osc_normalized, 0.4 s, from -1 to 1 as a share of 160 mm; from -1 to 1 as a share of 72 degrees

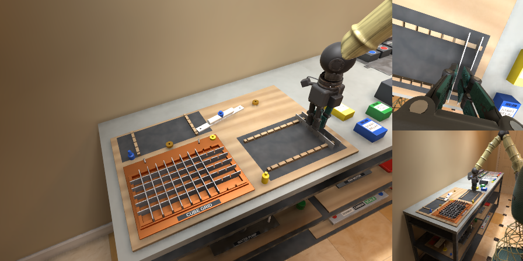R 525 -469 929, 0 0 -100, -38 -93 0, 13. Base. Camera 340 217 1490, 57 -47 -68, -69 -71 -9

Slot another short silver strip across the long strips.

[-0.002, 0.006, -0.145, -0.006, -0.001, 0.000, 0.77, 0.000, 0.000, 0.000]
